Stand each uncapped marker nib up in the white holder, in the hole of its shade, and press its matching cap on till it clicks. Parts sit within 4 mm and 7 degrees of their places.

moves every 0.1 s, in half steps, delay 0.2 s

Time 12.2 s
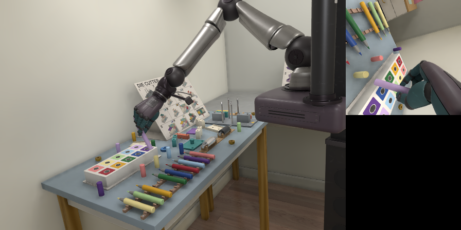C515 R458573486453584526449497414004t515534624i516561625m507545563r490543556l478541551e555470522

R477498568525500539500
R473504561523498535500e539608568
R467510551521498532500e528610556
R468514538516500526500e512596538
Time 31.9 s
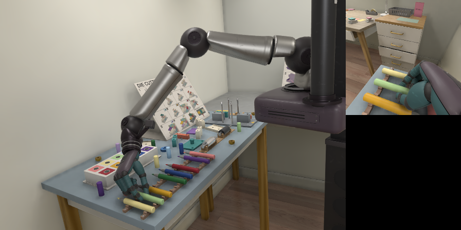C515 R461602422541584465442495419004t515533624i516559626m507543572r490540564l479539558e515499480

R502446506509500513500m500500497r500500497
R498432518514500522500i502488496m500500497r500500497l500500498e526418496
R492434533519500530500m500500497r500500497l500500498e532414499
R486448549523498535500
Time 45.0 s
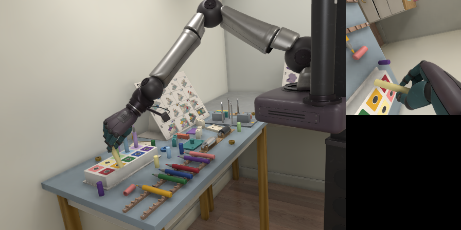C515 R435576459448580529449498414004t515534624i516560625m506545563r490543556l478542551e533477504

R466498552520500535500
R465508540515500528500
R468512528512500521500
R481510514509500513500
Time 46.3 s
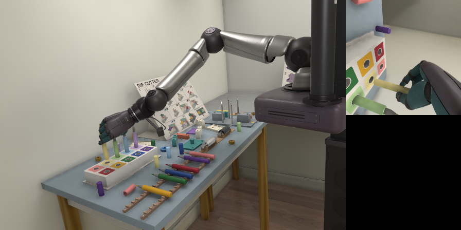C515 R425575474426553542450500413004t515534624i516560625m506545563r490543556l478542551e536499522

R503512500
R503512500498500501500
R503512500
R503512500
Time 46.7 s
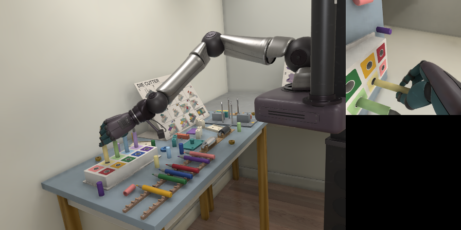C515 R425577474426553541450497413004t515534624i516560625m506545563r490543556l478542551e537503524

R503512500
R503512500e501518504
R503512500t502511497e501518504
R503512498e501520504
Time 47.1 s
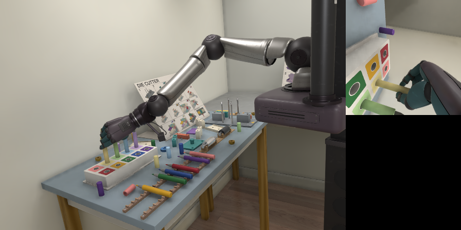C515 R425579474426553541450496413004t515534624i516560625m506545563r490543556l478542551e537506525

R503512498
R502512499
R503512500
R503514500
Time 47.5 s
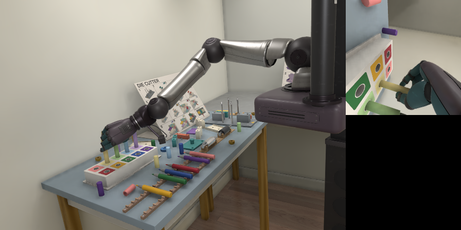C515 R425582474426553541450496413004t516534624i516560625m506545563r490543556l478542551e537509525

R503514498
R502512499
R502512499
R503512500
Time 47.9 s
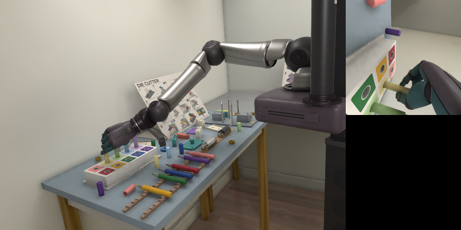C515 R425585474426553541450496413004t516534624i516560625m506545563r490543556l478542551e537512525

R504510499
hold
hold
hold
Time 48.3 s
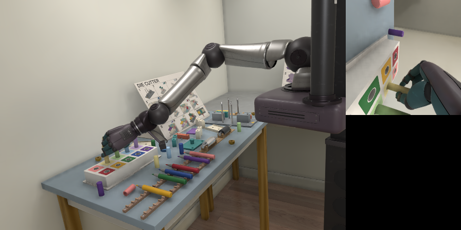C515 R425587474426553541450496413004t516534624i516560625m506545563r490543556l478542551e536514525

R503496500t501507498i501493498
Rt500502500i500498500
R503494500t500498500i500502500
R504494499t500496500i500503500
R520490490t500495500i500505500
R539486482499500498500i500504500
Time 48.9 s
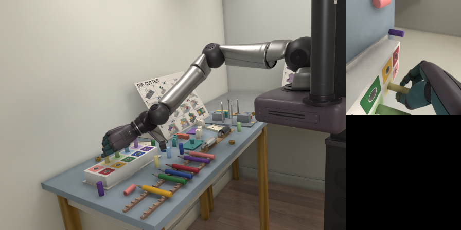C515 R425587474426553541450496413006t515532625i516562626m506545563r490543556l478542551e536514526

R566482479494500492500t500497500i499502500m500500503r500499502l500499501e521460515
R584482484490500483500m500499506r500498506l501498505e525442514
R589486497483500473500r500498504l500499504e532422514
R586492510479502464500m500499507r500497504l500499503e535408507
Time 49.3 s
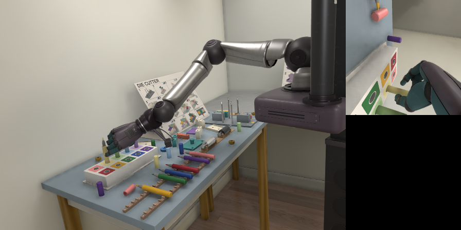C515 R432585471427556539450496413013t515528625i516566626m506545564r490542557l478541551e538511527

R583498519475502459500r500498504l500500502
R581500520474502457500m500500505
R581502523474502457500
R578500523475502459500r500500502l500500502
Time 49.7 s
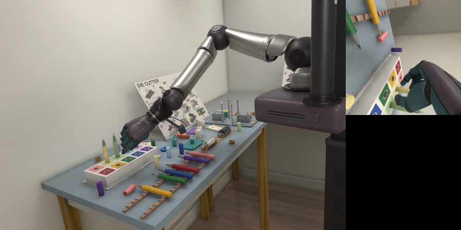C515 R447585472440574532449495414012t515528624i515566626m507544572r490539563l478540556e544497529

R578500523475500459500r500501501
R578500523475500459500r500501501
R578502523474502457500r500501501l501500501
R579502524474502457500l501500501
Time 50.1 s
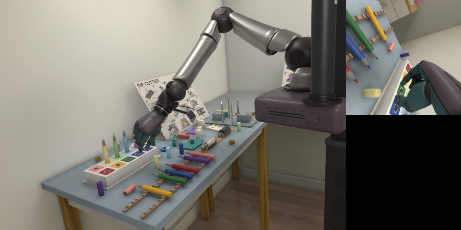C515 R461586475460590519447495415013t515528624i515566626m507544574r490540565l478540558e548481524

R579502524474502457500
R579504524475500459500l500499501
R579504524475502459500e494478475
R578506523475502459500
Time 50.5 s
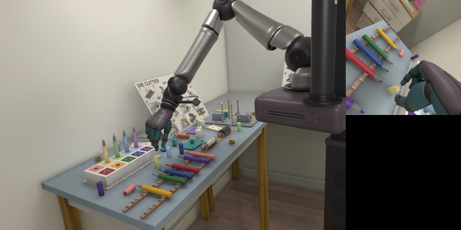C515 R475587478484599505445495416013t515528624i515566626m507544574r490540566l479540559e550470517

R576506524475502459500
R578508523474500457500
R579508524474500457500
R578508523475500459500
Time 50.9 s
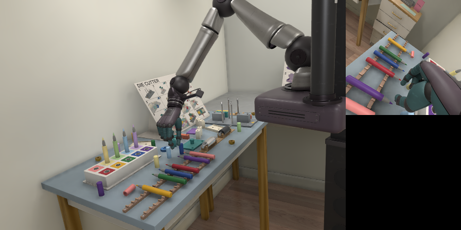C515 R489588482508599490443496418013t515528624i515566626m507544574r490540566l478539560e550467515

R572512522476500460500
R563520519478500462500
R542530514482500468500
R525534507486500478500
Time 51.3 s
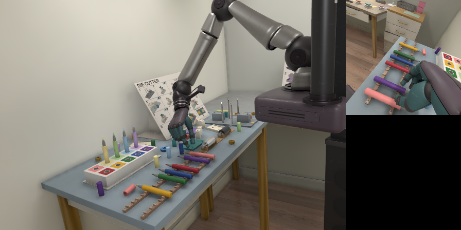C515 R502590485531592475442497418013t515528624i515566626m507544574r490540566l478539560e549470517

R510526503493500487500
hold
R502502499499500498500
hold
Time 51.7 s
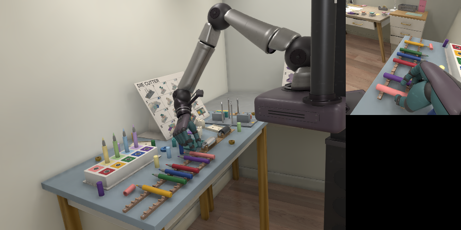C515 R507594486542585468442498419013t515528624i515566626m507544574r490540566l478539560e545478520

hold
hold
R503514500
R504528499
R504538499
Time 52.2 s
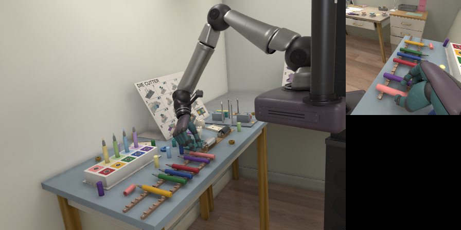C515 R507595486542585468442498419013t515528624i515566626m507544574r490540566l478539560e544479520

R502536499
R502524499
R502512499e493508497
Re496500495
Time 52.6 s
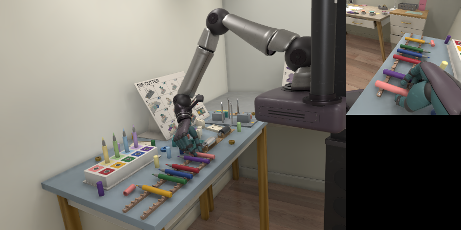C515 R507600486542585468442498419013t515528624i515566626m507544574r490540566l478539560e543483521

hold
hold
hold
Rt500505500i501494500
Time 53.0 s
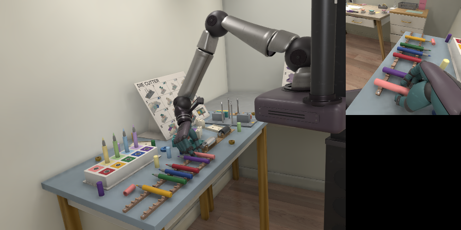C515 R507602486542585468442498419013t515528624i515566626m507544574r490540566l478539560e542484521

hold
Rt500505500i501494500
Rt499505500i500494500
Rt500502499i500497499
Rt500506498i500493497m500500499r500500499l500501499
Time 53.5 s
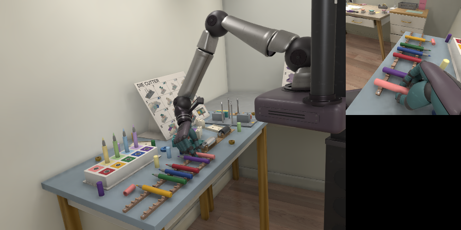C515 R507602486542585468442498419006t515532625i516561626m507544574r490540566l478539560e542484521

Rt501510497i502489496m500500497r500500497l501500497
Rt501512496i502489496l501501497
R503488500501502502500m500500497r500500497
R503468500505502506500i502489496m500500497r500500497l501501498
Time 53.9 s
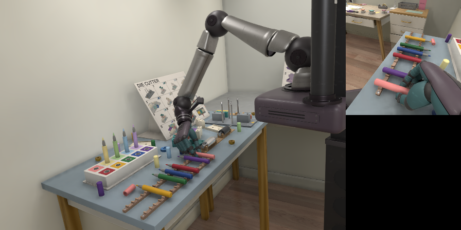C515 R507602486542585468442498419004t515532624i516559625m507544572r490540564l479539558e542484521

R494446495509500513500m500500497l500500498
R478428486515500521500m500500497r500500497l500500498
R453428479521500529500
R433438472525502534500m500500497r500500497l500501498
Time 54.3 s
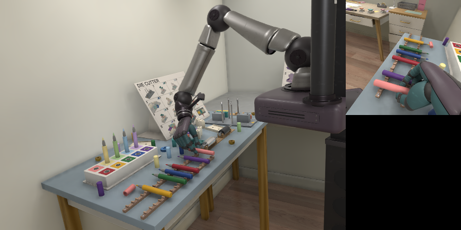C515 R506596486538588471442498419004t515533624i516559625m507544569r490540561l479540555e544479520

R418450468527502537500
R413456464527502537500e502456454
R410458464527500537500m500500497r500501498l500501498
R410460464527500537500
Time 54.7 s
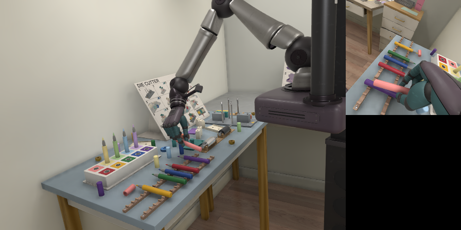C515 R493587482520597484441499419004t515533624i516559625m507544566r490540558l479541553e548468514

R410462464528502539500
R410466464528502539500t502511497m500501499r499501499
R412470463528502539500
R410472464528500539500
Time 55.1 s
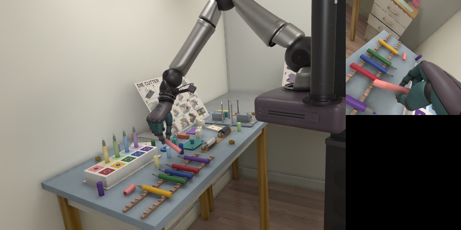C515 R476580476499600500441499419004t515533624i516559625m507544563r491541557l478542551e548462507

R410476464528502539500r500502499
R410478464528502539500
R410482464528502539500
R410484464528500539500
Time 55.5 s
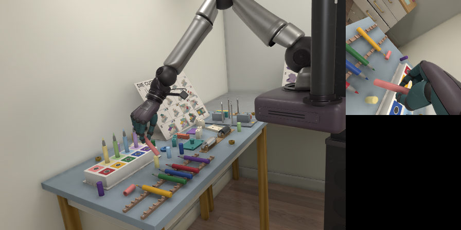C515 R460576471477596517441500420005t516533624i516559625m507545563r490542556l478542551e545461502

R410488464528500539500
R410490464528500539500
R410494464528502539500e448554483
R410494464528502539500e444562481
